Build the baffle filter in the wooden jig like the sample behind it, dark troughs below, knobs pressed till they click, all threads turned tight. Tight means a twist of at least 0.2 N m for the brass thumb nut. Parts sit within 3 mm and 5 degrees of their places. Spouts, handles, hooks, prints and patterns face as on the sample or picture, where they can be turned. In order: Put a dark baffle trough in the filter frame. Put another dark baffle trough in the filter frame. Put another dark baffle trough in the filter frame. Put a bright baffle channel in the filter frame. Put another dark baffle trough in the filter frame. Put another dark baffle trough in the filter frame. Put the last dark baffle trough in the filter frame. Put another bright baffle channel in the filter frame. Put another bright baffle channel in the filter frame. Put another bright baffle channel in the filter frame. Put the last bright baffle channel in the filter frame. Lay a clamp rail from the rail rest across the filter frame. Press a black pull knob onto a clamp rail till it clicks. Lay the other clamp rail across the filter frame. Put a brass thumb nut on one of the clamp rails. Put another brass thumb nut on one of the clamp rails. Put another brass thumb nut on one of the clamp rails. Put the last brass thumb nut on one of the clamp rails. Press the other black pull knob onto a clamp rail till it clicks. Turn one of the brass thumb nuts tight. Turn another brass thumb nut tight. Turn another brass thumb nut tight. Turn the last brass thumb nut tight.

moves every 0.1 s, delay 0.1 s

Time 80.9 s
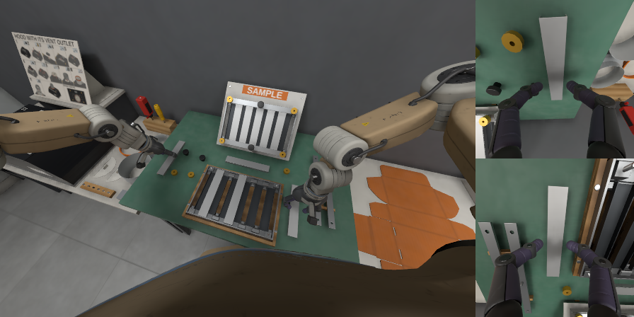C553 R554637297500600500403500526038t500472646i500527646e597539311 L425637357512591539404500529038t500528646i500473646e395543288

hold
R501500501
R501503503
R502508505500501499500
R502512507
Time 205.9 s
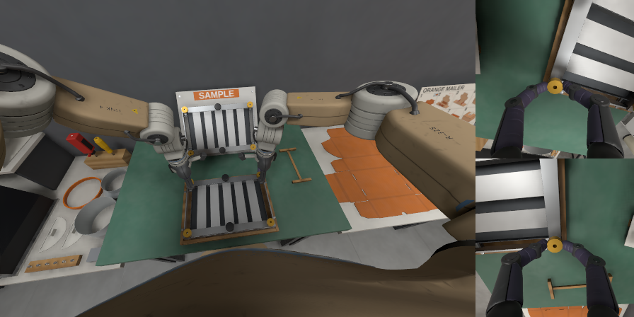C553 R524637332500600500500500600021t500481646i500518646e570548315 L455637323500600500545500411021t500520646i500482646e425528297

R500499499500481500500t500494500i500507500 L500499498500481500500t500506500i500493500
R500499498501467500500t500494499 L500499498500468500500t500506500
R500498498500454500500t500496500i500504500e497489501 L500499499500455500500t500503500
R500498498500446500500t500499500 L500499498500446500500
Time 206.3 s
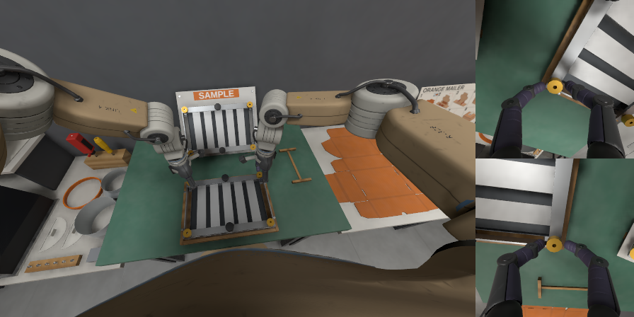C553 R524637332500600500482500598031t500476646i500523646e570547315 L455637323500600499561500421031t500525646i500477647e424529297

R500498499500441500500 L500499498500441500500
R500499499500440500500 L500499498500440500500
R500499499500439500500e494485500 L500498499500439500500
R500498498500441501500 L500498499500441501500
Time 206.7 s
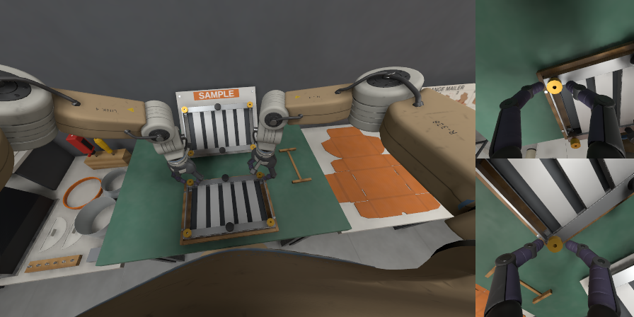C553 R524637332500600500412500548036t500474646i500526646e568543316 L455637323501600499600499497036t500527646i500474647e420535297

R500498498500441500500 L500499498500441501500
R500498499500439500500 L500499498500440500500
R500499499500439500500 L500499499501439500500
R500498499500441500500e491488499 L500499499500441500500
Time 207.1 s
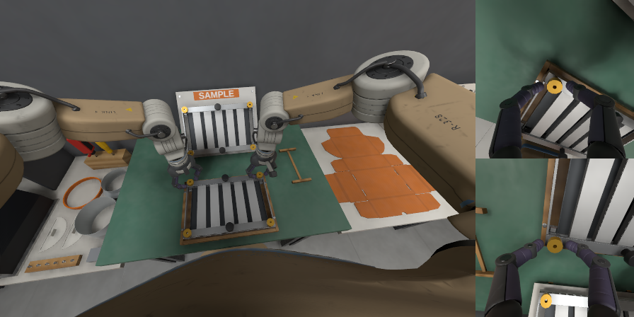C553 R524637332500600500403500476036t500474646i500526646e566537316 L455637323500600499576500565036t500527646i500474647e417540296

R500498498500441500500 L500499498500441500500
R501498499500441501500 L500499498500441500500e501506500
R501499498500439501500e496495499 L500499498500439500500
R501499499501439500500e498500500 L500498499500440500500e502500501
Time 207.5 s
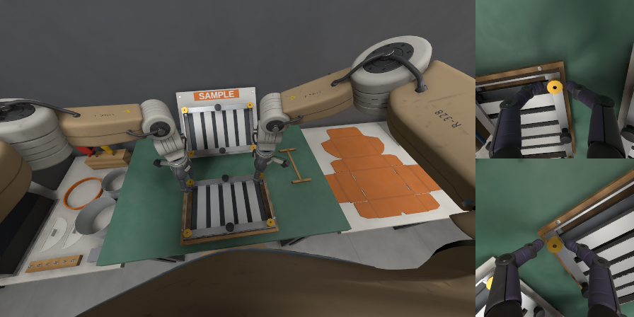C553 R524638332500600499463499407036t500474646i500526646e563533316 L455638323501600500491500600036t500527646i500474647e416545295

R500498499501441500500e499502500 L500498499500441500500
R500498499500440500500e499502500 L501498499500440500500e504498501
R501499498500440500500e499502500 L500499498499440500500e504499501
R501499498500441500500e499502500 L500498499500441500500e502499500
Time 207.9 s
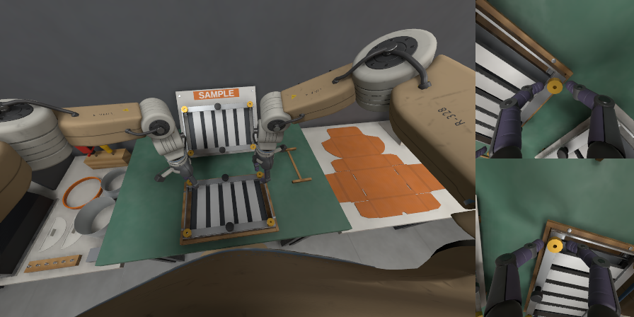C553 R524637332500600500547500411036t500474646i500526646e563532316 L455637323500600500419500558036t500527646i500474647e416545295

R500499498500439500500e499502500 L500499498500439500500e503501501
R500498499500440500500e498501500 L500498499500440500500
R500499499500440501500e499501500 L500498499500440500500e503500501
R500499499500441501500t500505500i500496500e499500500 L500499498500441500500t500496500i500505500e503499501
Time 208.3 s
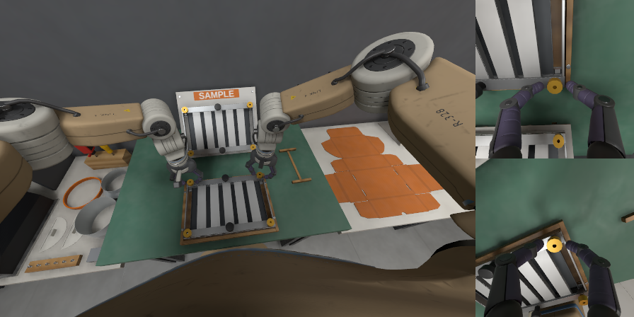C553 R524637332500600500597500477036t500474646i500526646e563532316 L455637323500600500403500477036t500527646i500474647e416545295

R501498499501440500500e499501500 L500498499500440500500e501498500
R500498499501440500500t500505500i500496500 L500499498500440500500t500496500i500505500e501500500
R500499499500448500500t500505500i500496500 L500499498500448500500t500496501i500505500e501500500
R500499499500459500500t500505500i500496500 L500499498500459500500t500496501i500505500
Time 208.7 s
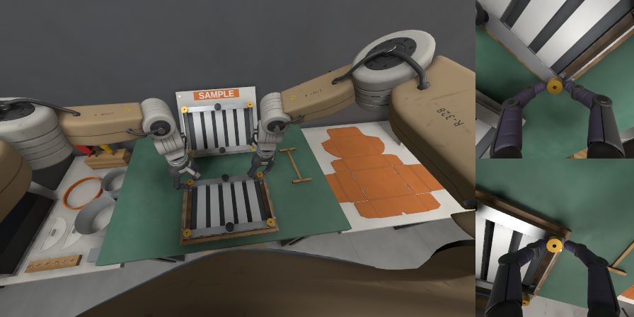C553 R524637332500600500582500557027t500478646i500522646e563531316 L455637323500600500452500412027t500523646i500478647e416544295

R500498499500475500500t500499500i500496500 L500499499500475500500t500495500i500506500
R501498499500492500500i500496500 L499499499500492500500t500498499i500502499
R501499499500514500500t500505499i500496499 L500498499500514500500t500493497i500512495
R501499498500532500500t500513496i500487495 L500498498500532500500t500486494i500521491
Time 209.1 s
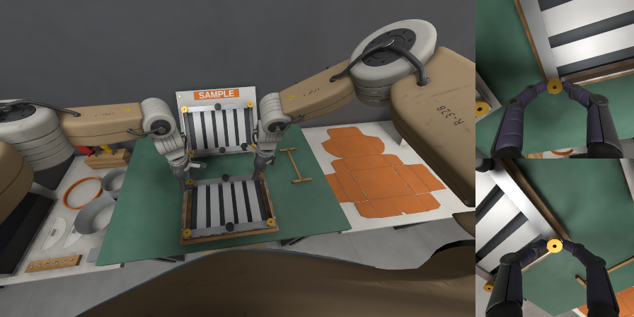C553 R524637332500600500554500584024t500479646i500519647e561529315 L455637323500600500488500401023t500520647i500481648e416545295

R500499498500547500500t500518493i500478490 L500498499501547500500t500482493i500527488
R500499499500555500500t500518492i500475488 L500498498500555500500e505487502
R501499499500560500500t500518493i500475489 L500498498500560500500t500483493
R501498499500560500500 L500498499500560500500
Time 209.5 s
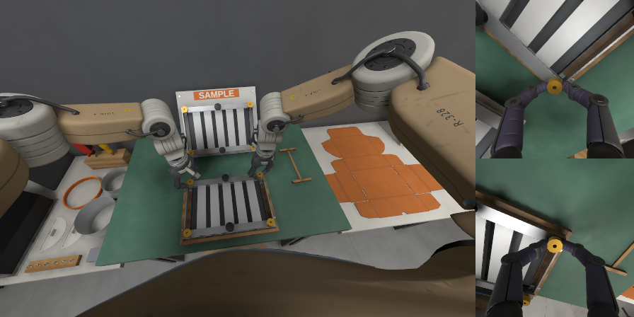C553 R524637332500600500592500539019t500482646i500518646e564533316 L455637323500600500435500424019t500518646i500482646e417542296

R501498499500560500500 L500498499500560500500
R500498499500561499500i500476489 L500498499500561500500
R500498499500560499500 L500498498500560500500
R501498499500561500500e503510500 L500498498500561500500
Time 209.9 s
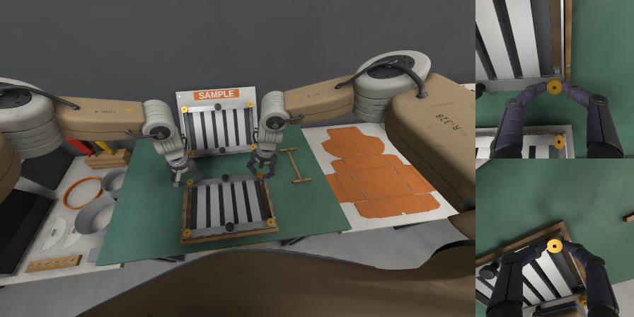C553 R524637332500600499590500456019t500482646i500518646e567538316 L455637323500600500400500500019t500518646i500482646e418538296

R501498499500561500500 L500498498500562500500
R500499499500561499500 L500498498500561500500
R501499499500561499500 L500498499501560500500e505493501
R501498498500561500500e501509499 L500498499501560500500e504497499
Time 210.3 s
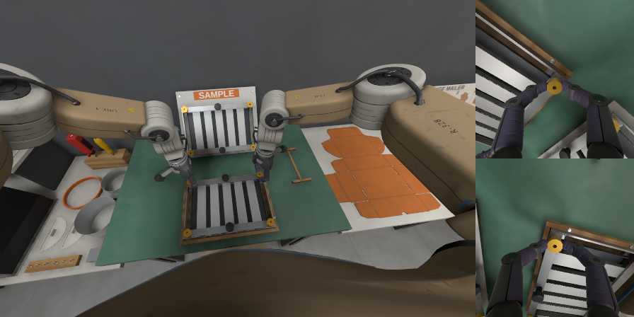C553 R524637332500600499524500403019t500482646i500518646e568543316 L455637323500600499435501576019t500518646i500482646e421533297

R501498498500560500500e499501500 L500498498500560500500e502500500
R500498499500560500500e498499500 L500498498500560500500e501501499
R500498499500561500500e498499500 L500498498500562500500e499504499
R500498498500561500500e498501500 L500498499501561500500
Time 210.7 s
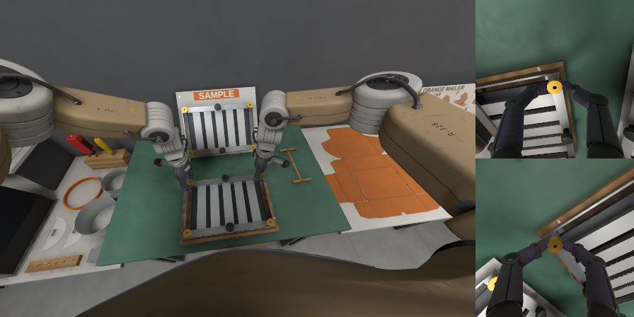C553 R524637332500600500442500418019t500482646i500518646e569545315 L455637323500600499515500599019t500518646i500482646e422532297

R500498498500560500500e497501500 L500498499500560500500e502501500
R500499499500560500500e497500500 L500498498500560500500e501503500
R500499499499561500500 L500498498500561500500e500502501
R500498499499561500500e498500500 L500498499501561500500e503500501
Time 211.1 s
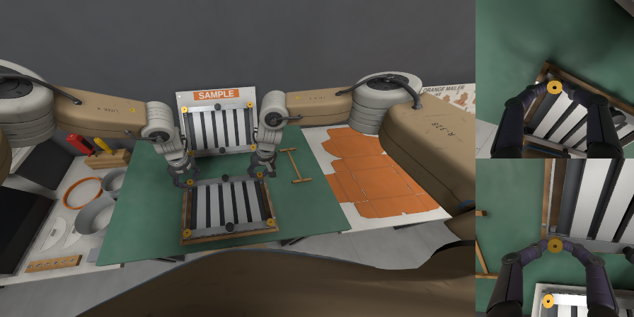C553 R524637332500600500400500490019t500482646i500518646e569545316 L455637323500600499585500553019t500518646i500482646e421532297

R500498498500561500500e499500500 L500498499501561500500e502501501
R500498498500561500500e498498500 L500498499500561500500e500502499
R500499499500562500500 L500498499500562500500
R500498499500560500500 L500498499500560500500
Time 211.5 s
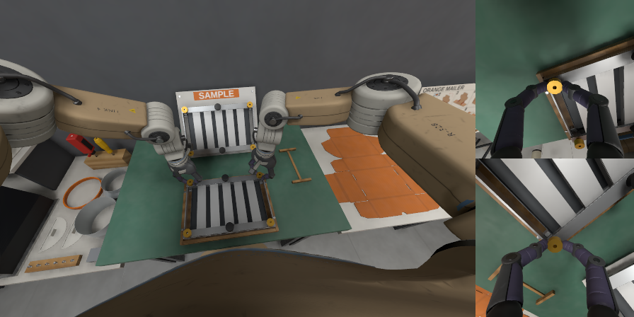C553 R524637332500600500421500561019t500482646i500518646e569545316 L455637323500600500598500481019t500518646i500482646e422532297

R501498499500553500500 L500498499500553500500
R501499499500542500500 L500498499500542500500
R500499499500525500500 L500498499500525500500
R500498499
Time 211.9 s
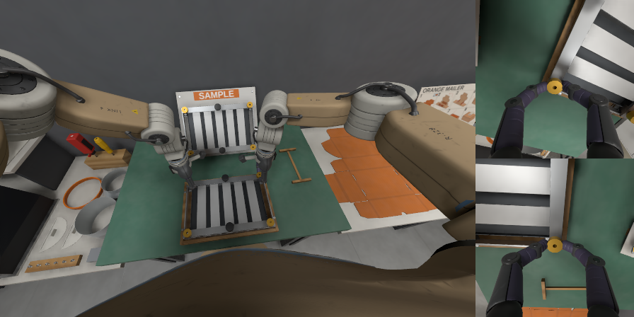C553 R524638332499600500494500600019t500482646i500518646e570549315 L455638323500600500550500413019t500518646i500482646e425529297

hold
hold
Rt500509497i500487496e497496501 Lt500491497i500513495
R500498499501499500500t500501500i500499500 L500498499500499500500t500499500i500501500
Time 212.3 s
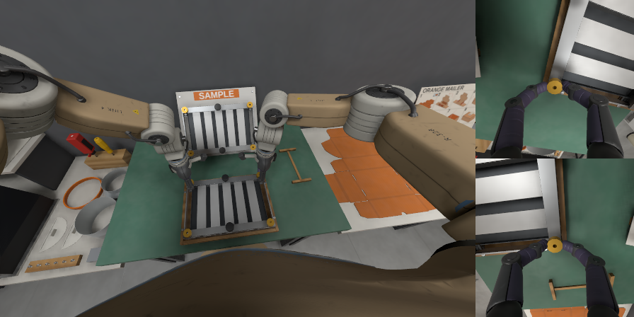C553 R524638332499600499503501600019t500482646i500518646e570550315 L455638323500600500542500409019t500518646i500482646e425528297

R500498499501497500500t500498500i500502500 L500498499500497500500t500502500i500498500
R501499499500493500500t500496500i500504500 L500498498500493500500t500504500i500496500
R501499499500481500500t500493499i500507499 L500499498500482500500t500506500i500493500
R500499498500468500500t500493499i500506500 L499499498500468500500t500506500
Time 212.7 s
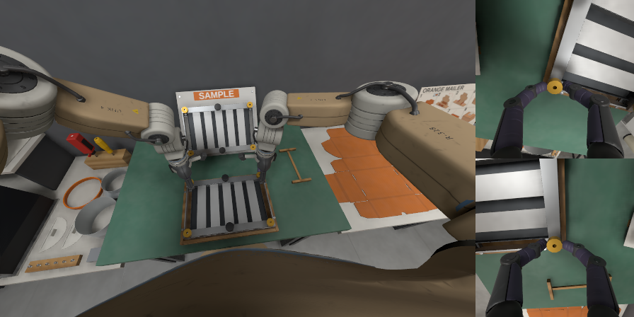C553 R524638332499600500498500600024t500479647i500520646e570549315 L455637323500600500546500411025t500521646i500480647e425528297

R499498498500455500500t500496499 L500499498501454500500t500503500i500496500
R499498498500445500500t500499500 L500499499501444500500
R500498498500441500500e493487502 L500499498500441500500
R500499498500439500500 L500498499500440500500
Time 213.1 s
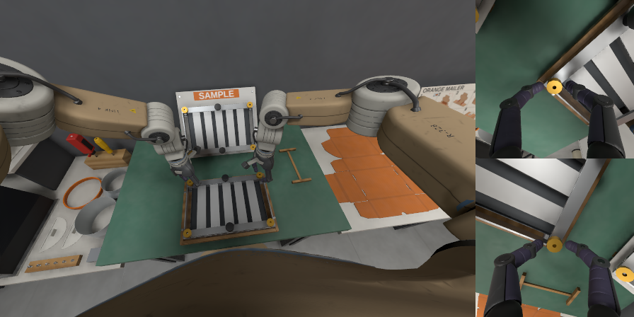C553 R524638332500600500443500582036t500473646i500525646e569546316 L455638323500600500588500453035t500526646i500474647e422532297

R501498499501440500500t500501500 L499499499500440500500
R501498499500440500500 L500499498500439500500
R500499499500441500500e493488500 L500499498500440500500
R499499499500440501500 L500498499500440500500
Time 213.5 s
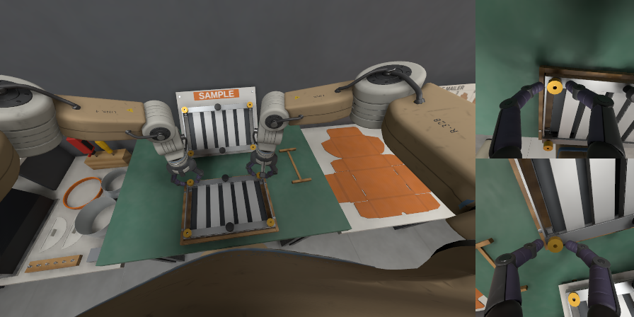C553 R524638332500600500401500510035t500474646i500526646e568541316 L455638323500600500593500536035t500526646i500474647e418538296

R500498499500439501500 L500499499500439500500
R501498498500439500500e491485498 L500499498500439500500
R501499498501441500500 L500499498500441500500
R500498499501440500500 L500498498500440500500e501506500
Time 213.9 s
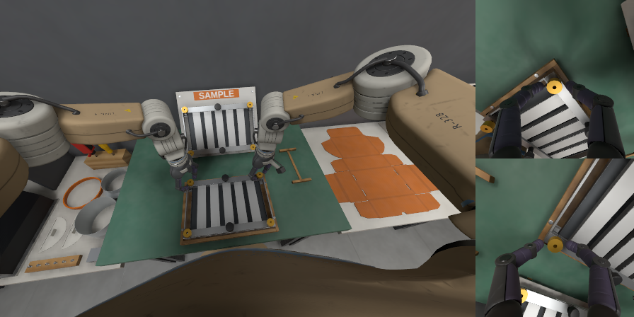C553 R524637332500600499427499432035t500474646i500526646e565535316 L455637323501600500534500594035t500526646i500474647e416543295

R500498499500440500500e495495500 L500498499500440500500
R500498499500440500500e498501500 L501498499500439500500e505499502
R500499498500440500500e499504500 L500499498500440500500e504497502
R501499499500441500500 L500498499500441500500
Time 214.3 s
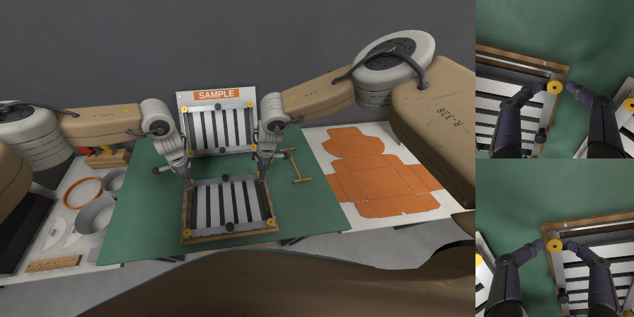C553 R524637332500600500493500400035t500474646i500526646e563532316 L455637323501600500461500592035t500526646i500474647e416545295

R501499499500441500500e499501500 L500499499500440500500e502501500
R500498499501440501500e501503500 L500499498500439500500e503499501
R500499498501440501500e500503500 L500498498500440500500e504499502
R501499499500439500500e498501500 L500499498500440500500e502500500
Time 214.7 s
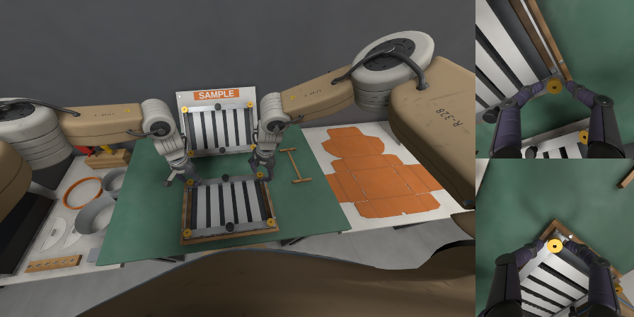C553 R524637332500600500577500436035t500474646i500526646e563532316 L455637323500600500402500521035t500526646i500474647e416545295

R500498499500441500500e498504499 L500499499500441500500
R500498499500439500500t500504500i500496500 L500499499500439500500t500495500i500505500e502501500
R501499499501440500500e499500500 L500499499500439500500e502500500
R500498499501440500500t500504500i500496500e501503500 L500498499500440500500t500495500i500505500e502497500
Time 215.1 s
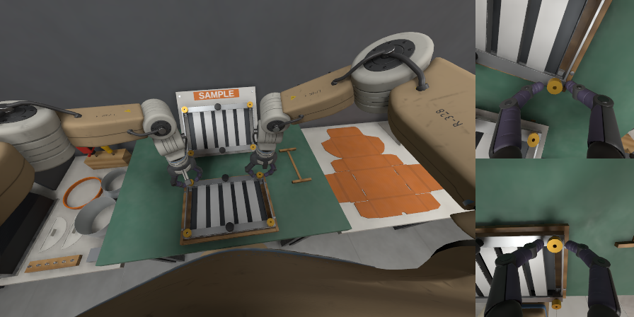C553 R524637332500600500599500516034t500475646i500525646e563532316 L455637323500600500420500440034t500525646i500475647e416545295

R500499498500448500500t500504500i500496500 L500498498500447500500t500495500i500505500
R501499499500458500500t500504500i500496500 L500498499500458500500t500495500i500505500
R501499499500475500500t500504500i500496500 L500499498500476500500t500499500i500505500
R501499498500493500500t500499500i500496500 L500499498500493500500t500496498i500506498
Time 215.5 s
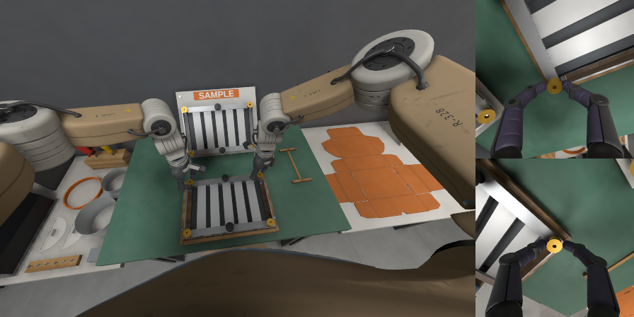C553 R523637332500600500562500578024t500479646i500520646e562531316 L455637323500600500481499402022t500520647i500480647e416546295

R500498499500515500500t500503499i500496499 L500499499501514500500t500489496i500515494
R500499499500532500500t500510496i500486495 L500499499500532500500t500483493i500524489
R500499498500546500500t500517493i500478490 L500498498500546500500t500482492i500525488e505488503
R501499498500555500500t500518493i500476489 L501498499500555500500i500525489
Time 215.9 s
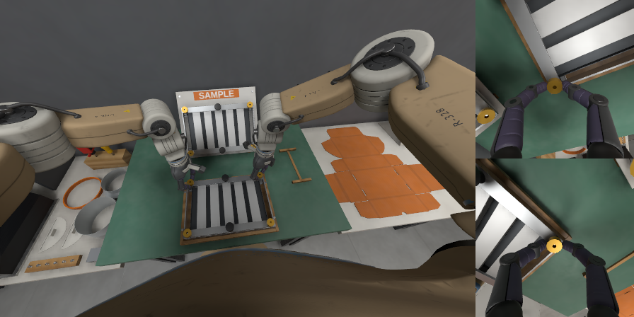C553 R524637332500600500572500569022t500480646i500519646e563532316 L455638323500600500468500405019t500518646i500482646e416546295

R501498499500560500500i500476489 L501498499500560500500
R501498499500561500500 L501498499500561500500
R501498499500560500500 L500498498500560500500
R501498498500561500500 L500498498500561500500
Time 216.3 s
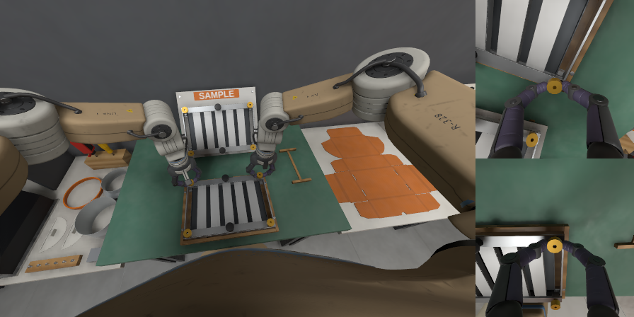C553 R524638332500600500600500496020t500481645i500518646e566538316 L455638323500600500410500457019t500518646i500482646e418541296

R500498498500560500500e501509500 L500498498500560500500
R500498498500561499500 L500498498500561500500
R500498498500560499500 L500498498500560500500
R500498498500561500500 L500498498500561500500e510487501
